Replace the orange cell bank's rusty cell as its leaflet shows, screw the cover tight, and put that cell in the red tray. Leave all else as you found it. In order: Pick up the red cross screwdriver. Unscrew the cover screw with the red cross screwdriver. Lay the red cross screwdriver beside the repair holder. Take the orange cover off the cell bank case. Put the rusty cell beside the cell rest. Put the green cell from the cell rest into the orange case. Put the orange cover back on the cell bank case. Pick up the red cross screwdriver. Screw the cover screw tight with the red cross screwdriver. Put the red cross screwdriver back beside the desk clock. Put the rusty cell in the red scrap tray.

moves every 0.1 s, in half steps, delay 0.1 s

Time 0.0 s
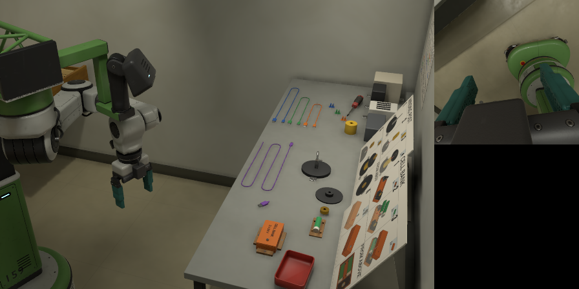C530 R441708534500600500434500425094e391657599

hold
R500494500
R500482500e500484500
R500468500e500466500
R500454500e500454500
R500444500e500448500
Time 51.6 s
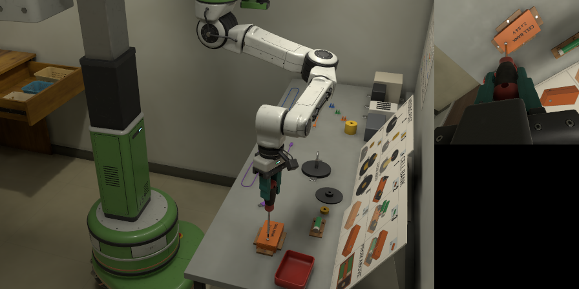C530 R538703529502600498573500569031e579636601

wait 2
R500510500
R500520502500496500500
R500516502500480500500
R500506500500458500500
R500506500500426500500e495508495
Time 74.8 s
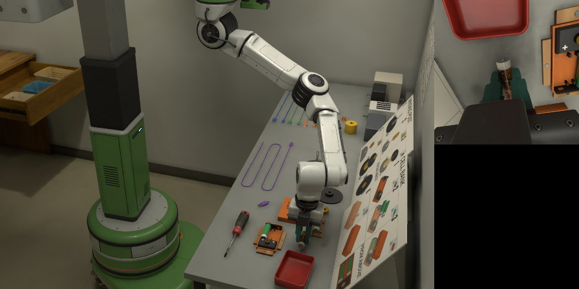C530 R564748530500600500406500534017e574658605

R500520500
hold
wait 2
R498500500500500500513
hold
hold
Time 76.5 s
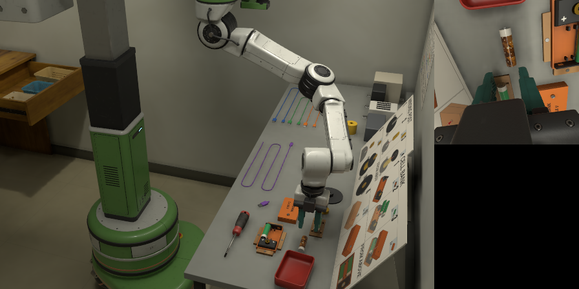C530 R572737540500600499406500535036e583652618

R545490563e526484562
R534494550
R525496536
R517498523502502500500
hold
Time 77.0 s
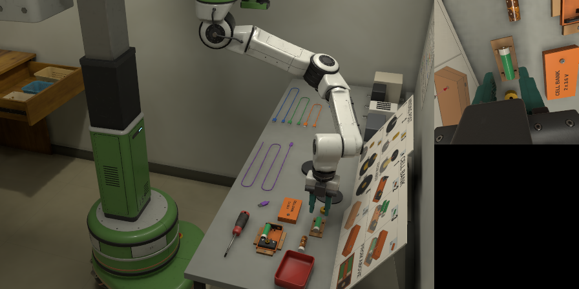C530 R580736551500600500407500537036e587650629

hold
hold
R495516497500496500500
R495534495500494500500
R493548495500494500500
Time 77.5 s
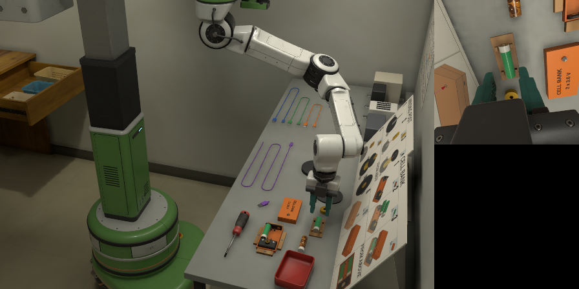C530 R580739551500600500406500535036e586652629

R495550497500494500500
R496546499e488522490
R500536498e492512489
R500518500e495508497
R500506500e498504500
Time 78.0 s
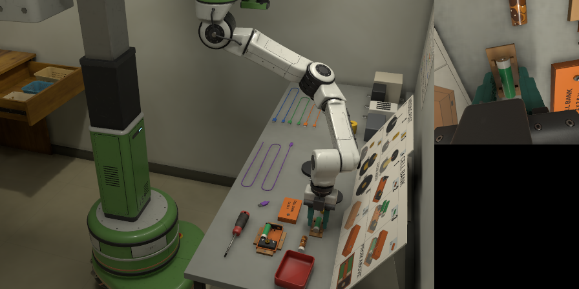C530 R579749551500600500405500533036e583657626

hold
R500498500500500500464
hold
hold
R500500500
hold
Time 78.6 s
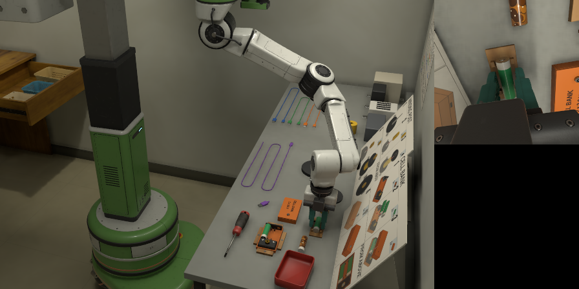C530 R579749551500600500405500533018e583657626

hold
hold
hold
R500482500
R496464499
R480442494
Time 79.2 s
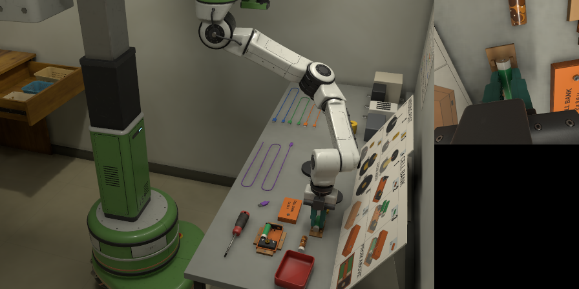C530 R579746551500600500405500533017e584655627

R457434486
R428448477e503476475
R409474471e492490459
R404492470e482502452
R411498471e479508453
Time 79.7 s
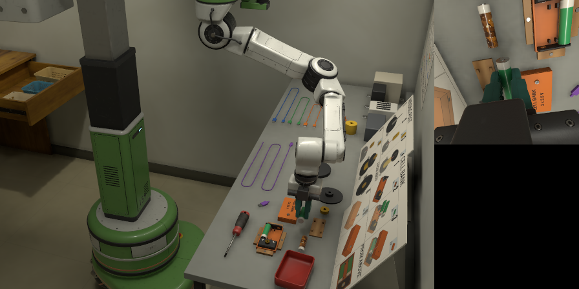C530 R561736545500600500405500533017e584651620

R422502475e480510459
R435506478e481510465
R455516487e483514475
R472524491e485516485
R487526496e491514494
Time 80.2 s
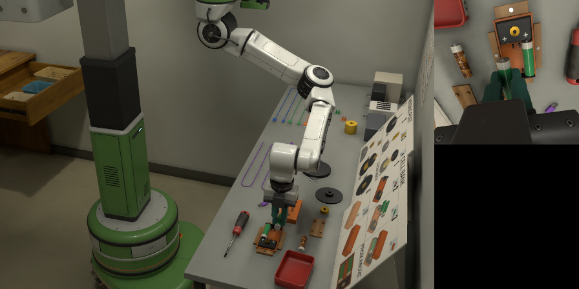C530 R546739540500600500405500533017e579655611

R496518499
R500510500
hold
R500500500
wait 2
R500512500
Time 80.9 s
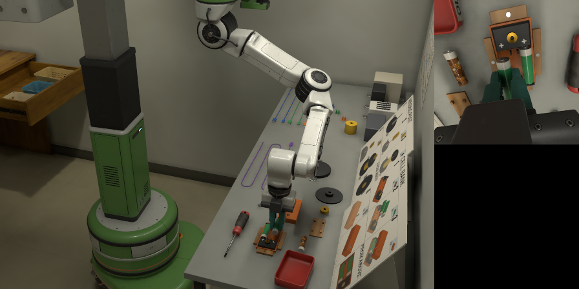C530 R546742540500600500405500533017e578656611

R500524500498498500500
R500528502
R500524502
R498522500
R500518498
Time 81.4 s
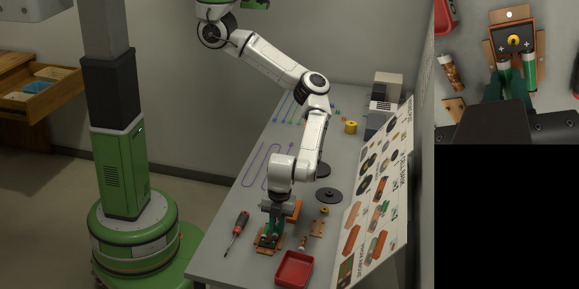C530 R546748540500600499405500532017e576660611

R500510500
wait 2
R500500500
hold
R500500500500500500510
R500500500500500500506
hold
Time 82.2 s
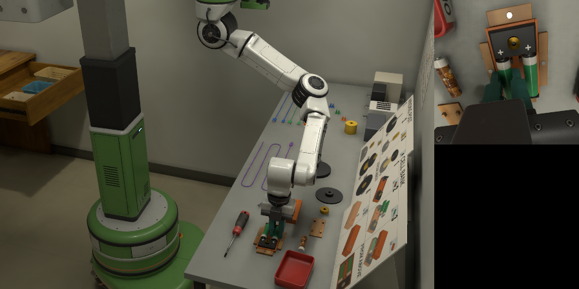C530 R546750540500600500405500532017e576661611

hold
hold
hold
R500490500
R500474500
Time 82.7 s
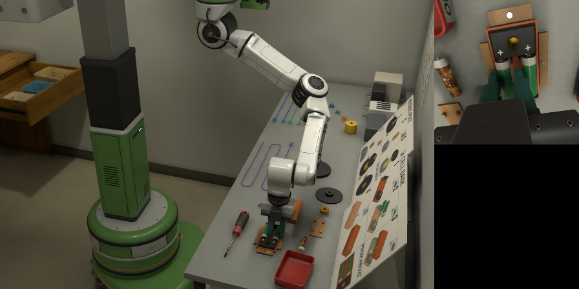C530 R546749540500600499405500532023e576660611

R505456513500500500540e521472512
R518444537500500500540
R531450565500500500540
R539472586502500502540
R541490594502500502540e534484591
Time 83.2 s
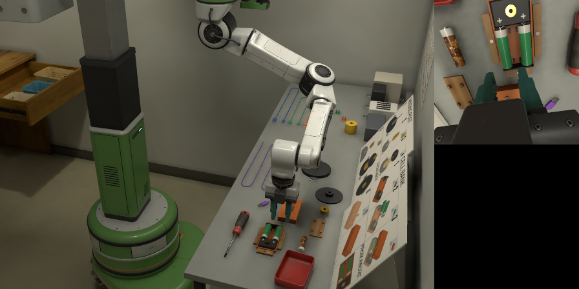C530 R551738552500600499405500532042e584654624

R540498588500500500536e527482586
R533498577
R529500564
R524500548
R517500535
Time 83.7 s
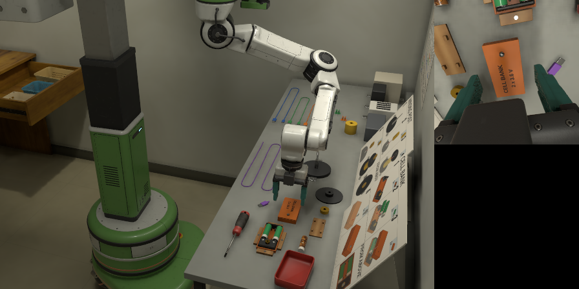C530 R560738570500600499405500532078e589651643

R509498523
hold
hold
hold
hold
R499518494502500500500
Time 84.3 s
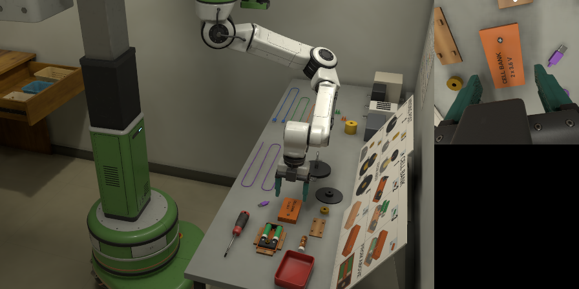C530 R561738573500600499405500532078e589650646

R498536488
R497546486
R498546492e491522483
R499544496
R500536498
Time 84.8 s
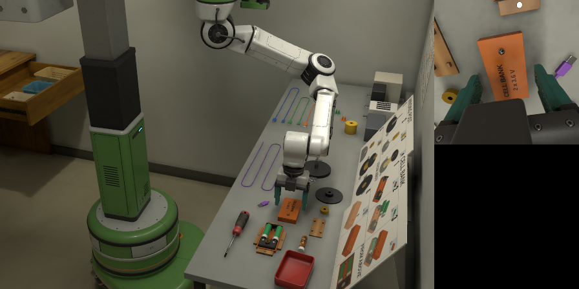C530 R560748571500600500405500532078e587656642

R500520500
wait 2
R500498500500500500460
R500500500500500500460
R500500500500500500460
hold
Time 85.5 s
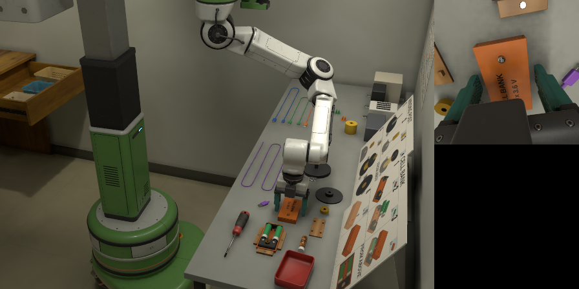C530 R560751571500600500405500532078e586658642

R500498500500500500460
R500498500500500500460
R500498500500500500490
R498500500500500500490
R498500500500500500490
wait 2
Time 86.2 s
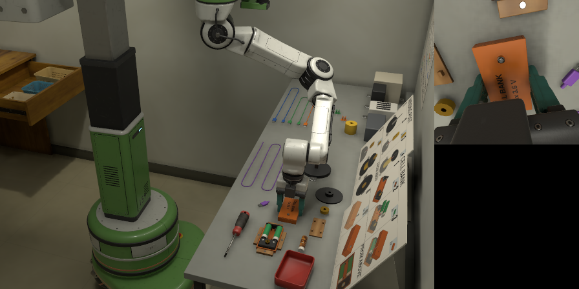C530 R560751571500600500405500532059e586658642

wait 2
R500480500
R499460496
R488440480
R473432458e506472458
R458450431e496482425
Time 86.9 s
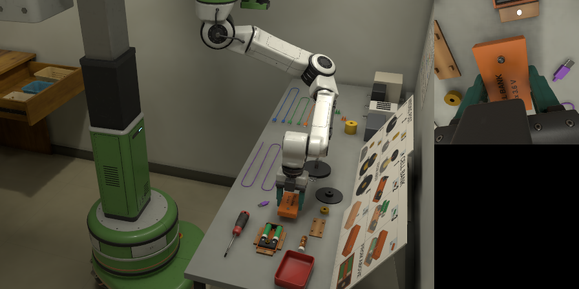C530 R558740567500600500405500532059e588653638

R448476412e481498404
R445494409e470510402
R448496414e468510410
R455500427e469508425
R461502438
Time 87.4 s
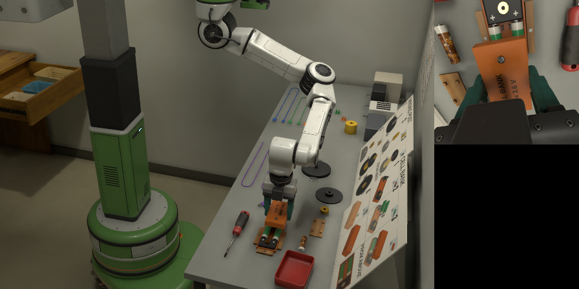C530 R545738545500600501405500532059e581654615

R472510452
R482518469
R491520483
R497518494
hold
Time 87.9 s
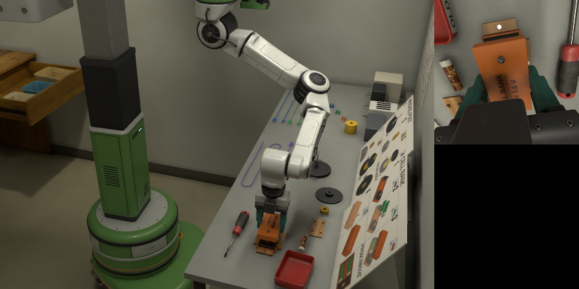C530 R541742538500600500405500532059e576657608

hold
hold
R498512500
R498522498
R498526498
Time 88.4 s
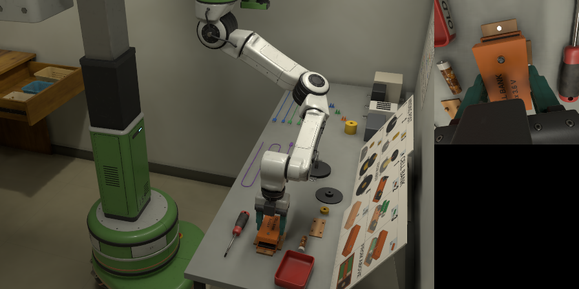C530 R540744538500600500405500532059e575659608

R500522500
R500520502
R500516500
R500510500
hold
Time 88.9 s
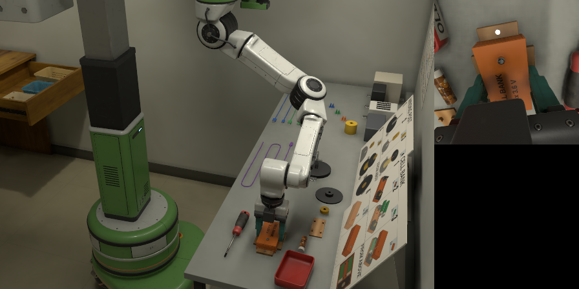C530 R540749538500600500405500532059e573661608

hold
hold
hold
hold
hold
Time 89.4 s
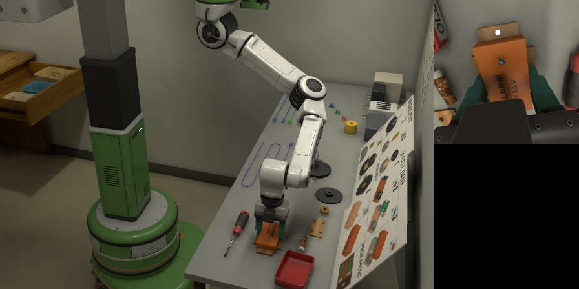C530 R540749538500600500405500532059e573661608

hold
R500502500500500500513
hold
hold
hold
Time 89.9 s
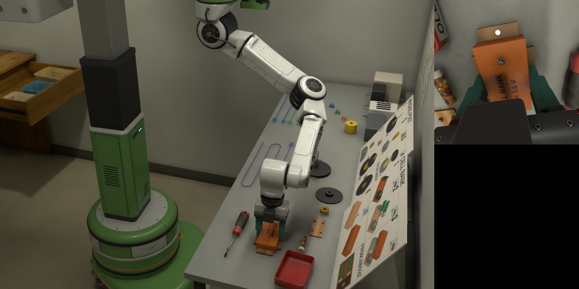C530 R540749538500600500405500532059e573661608

hold
hold
hold
hold
R500490500
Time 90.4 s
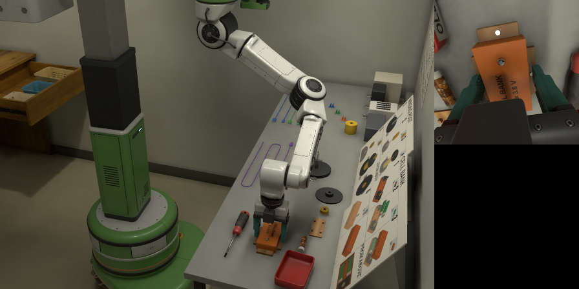C530 R540749538500600500405500532072e573661608

R500478500e508484498
R493460507500500500497e515474501
R480444520
R462444536
R447460551500502500500
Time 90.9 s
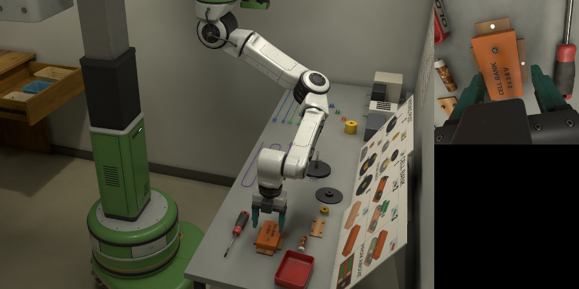C530 R536739541500600500405500532069e577656609

R440476559
R442484556502502500500e506498509
R448488547e503500504
R459490539500502500500e503500504
R468492533
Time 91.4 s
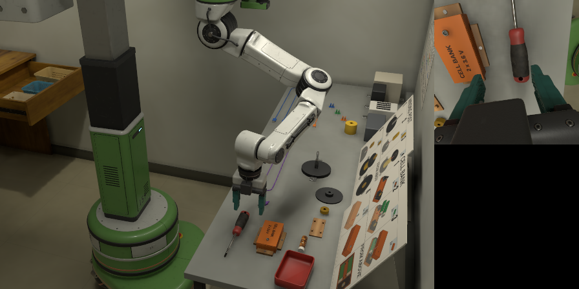C530 R523734554500600500406501533069e579656612

R476494523
R483496516
hold
hold
hold
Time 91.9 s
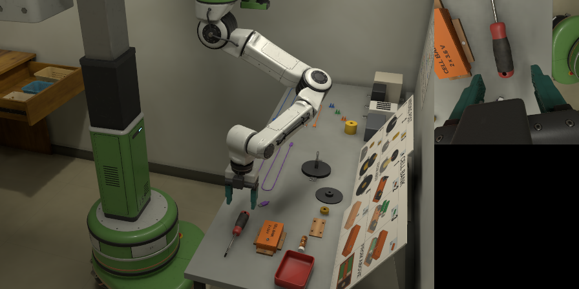C530 R519733558500600500406500534069e579657613

R502516498502502502483
R504532497
R504548497
R503556495
R502554498e487522498
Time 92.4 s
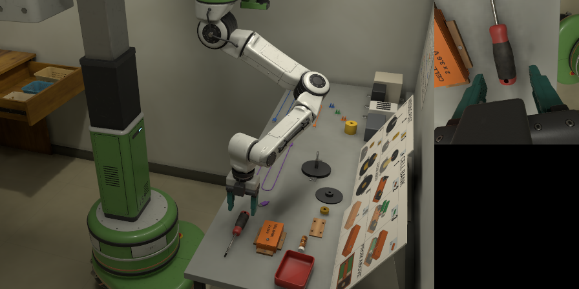C530 R520743557500600501406499534055e576661613

R502546498
R500536500
R500528500
R500516500
R500506500
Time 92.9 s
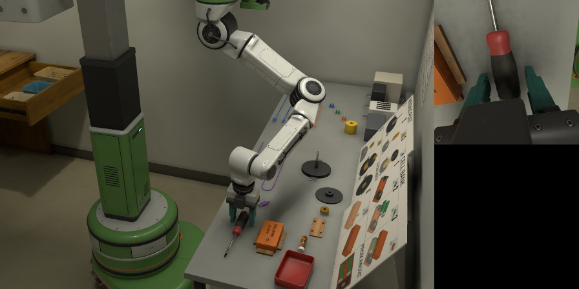C530 R520752557500600501406499534052e574665613

hold
R500498500500500500460
R500498500500500500460
R500498500500500500460
R500500500500500500460
R500500500500500500460
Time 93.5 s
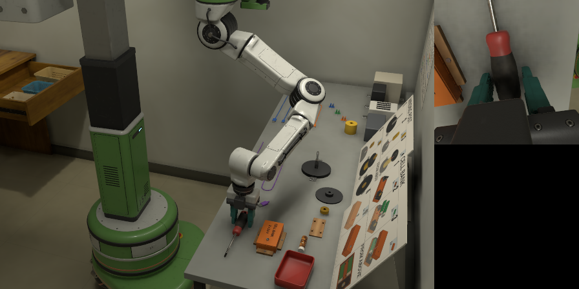C530 R520752557500600501406499534035e574665613

hold
hold
hold
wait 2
R500480500
R500460498498498500500
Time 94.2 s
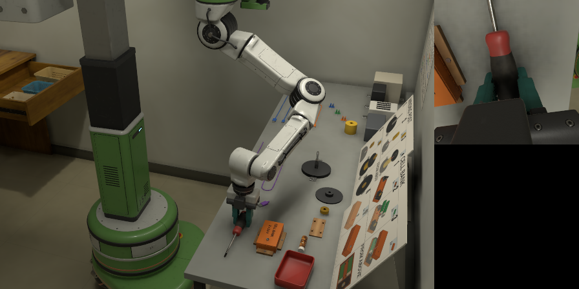C530 R520750557500600501406499534033e574665613

R495438487495488507500
R489432474493472516500e514488518
R483450465488448533500e507518546
R480476459487428547500e495554576
R480488459491418557500e479578592
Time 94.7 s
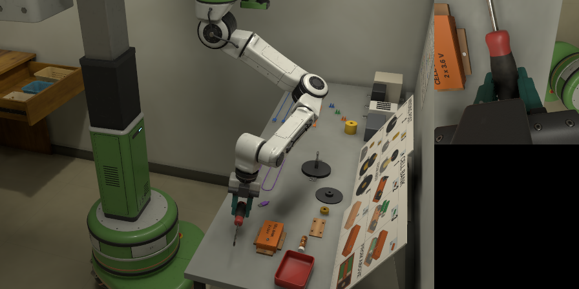C530 R517738550480598490402480501033e577667622

R477486458496416562500e464584587
R477484458503420567500e452584577
R479480457508424570500e441580563
R482458459517430574500e440568546
R482434461521436577500e443556532
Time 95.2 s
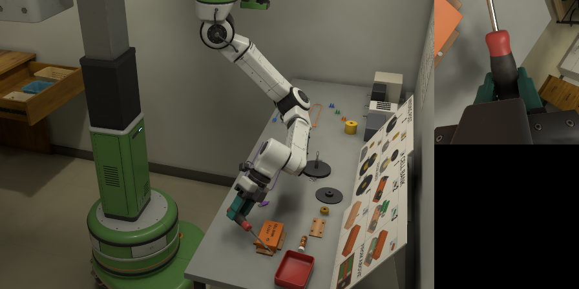C530 R512732539442574466451435441033e564687640

R484416462525444577500e452542516
R485406464527452574500e458534506
R485406466529460576500e462528495
R485410466532466577500
R485422464537472582500
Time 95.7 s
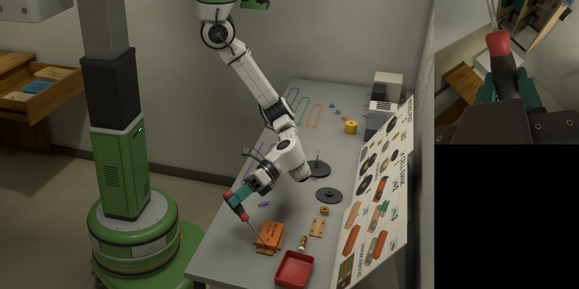C530 R508709530421537452525448419033e553696641

R487434464539478584500
R488462468537486576500
R490490471530492561500e463516477
R491522477518496539500e472510481
R495542483508498519500
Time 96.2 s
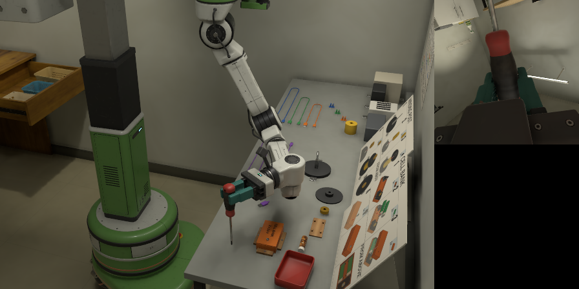C530 R506702522415501447553497415033e543701635

R496544491
R499534496
R500522500
R500516500
hold
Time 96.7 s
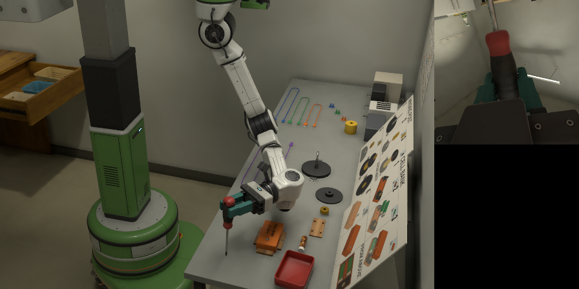C530 R505710521415499447553500415033e541702633

R498508500
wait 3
R509510506505500493506
R523512514508500488500
R534516520513500481500
R535520522517500474500
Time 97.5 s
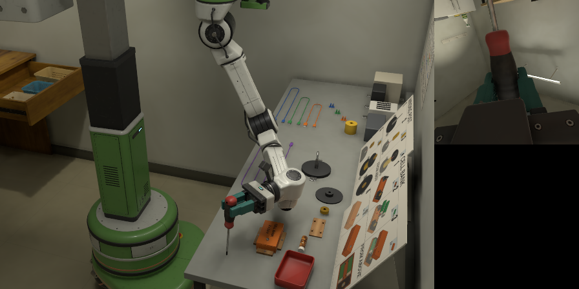C530 R508710523415502447553499415033e543701635

R528520519522500467500
R521518514525502460500e570462513
R512514510526502458500e580448501
R507512507528500456500
R503508504528500456500
